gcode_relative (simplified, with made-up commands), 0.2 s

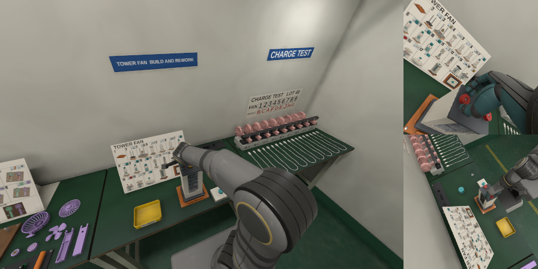R 456 58 257, -1 0 -100, 98 -19 -1, 28, tips 12 19 104, 20 60 106, 5 59 105. Base. Camera 20 128 775, 75 -29 -60, -36 -93 0

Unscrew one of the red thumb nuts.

G91 G1 X0.0 Y-0.7 Z0.3 A0.1 B0.0 C-22.8 S27.8
